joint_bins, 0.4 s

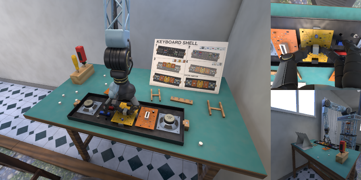R joints 9 76 -8 119 -28 -19 -86, 466 -123 48, 3 1 -100, -21 98 1, 28, tips 0 -27 175, 30 94 177, 0 24 177, -30 94 176. Torso joints 910. Base. Camera 87 -413 523, 69 41 -60, 48 -88 -4

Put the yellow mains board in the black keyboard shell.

128 129 128 128 128 128 128 54 128 120 130 128 128 128 128 138 131 128 128 128 128 128 128 128
